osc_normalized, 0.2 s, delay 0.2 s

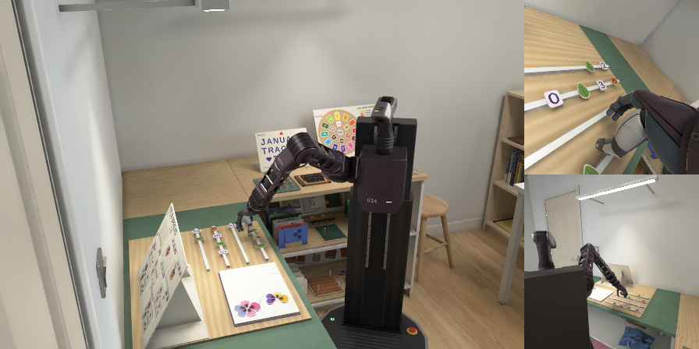R 245 -508 878, 7 1 -100, -57 -82 -5, 40, tips 13 14 104, 20 66 106, 5 66 106, -8 34 55, -18 33 50. Base. Camera 1830 17 1819, -89 -25 -39, -26 97 -3

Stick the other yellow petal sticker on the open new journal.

[-0.080, 0.037, -0.042, -0.024, 0.002, 0.458, 0.02, 0.000, 0.000, 0.000, 0.000, 0.000, 0.000, 0.000, 0.000, 0.000, 0.000, 0.000, 0.000, 0.000, 0.000, 0.000, 0.000, 0.000, 0.000]
